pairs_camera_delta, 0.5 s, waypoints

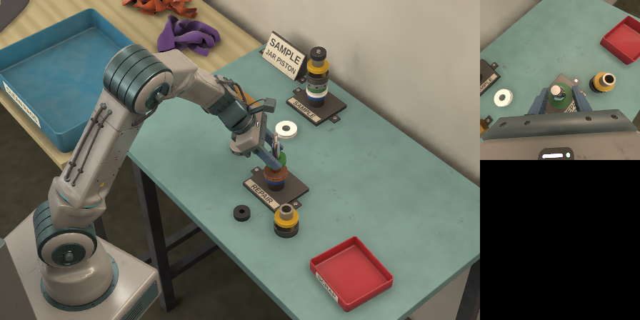R 84 -10 1843, 60 58 55, -10 74 -67, 47. Camera 1455, -4 -68 -73

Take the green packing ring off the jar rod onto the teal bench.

position x=-18 y=-79 z=-80 rotation rx=-0.1 ry=+0.4 rz=-0.3 grip=-10
